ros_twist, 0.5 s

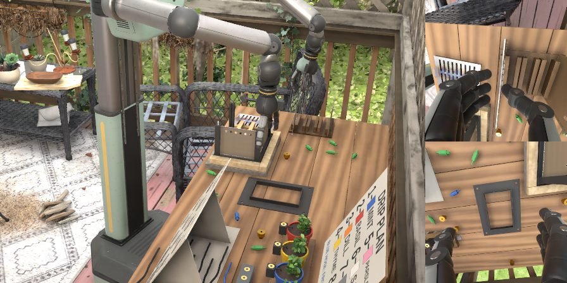R 645 -122 252, -1 0 -100, -21 98 1, 126, tips 0 -74 145, 23 73 147, 0 73 147, -23 73 146. L 513 501 173, -18 -6 -98, 95 25 -18, 15, tips 0 18 145, 23 -16 147, 0 -16 146, -23 -16 146. Base. Camera 1361 -1646 1113, -46 75 -47, 85 53 2

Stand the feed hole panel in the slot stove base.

right_twist: {linear: {x: 0.001, y: -0.001, z: -0.001}, angular: {x: 0.00, y: 0.00, z: 0.00}}
right_gripper: {position: 0.126}
right_thumb: {thumb_x: 0.000, thumb_y: 0.000, thumb_z: 0.000}
right_index: {index_x: 0.000, index_y: 0.000, index_z: 0.000}
right_middle: {middle_x: 0.000, middle_y: 0.000, middle_z: 0.000}
right_ring: {ring_x: 0.000, ring_y: 0.000, ring_z: 0.000}
left_twist: {linear: {x: 0.017, y: -0.052, z: -0.078}, angular: {x: -0.01, y: 0.02, z: 0.02}}
left_gripper: {position: 0.006}
left_thumb: {thumb_x: 0.000, thumb_y: -0.010, thumb_z: 0.000}
left_index: {index_x: 0.000, index_y: 0.012, index_z: 0.000}
left_middle: {middle_x: 0.000, middle_y: 0.008, middle_z: 0.000}
left_ring: {ring_x: 0.000, ring_y: 0.010, ring_z: 0.000}
cmd_vel: {linear: {x: 0.000, y: 0.000}, angular: {z: 0.000}}
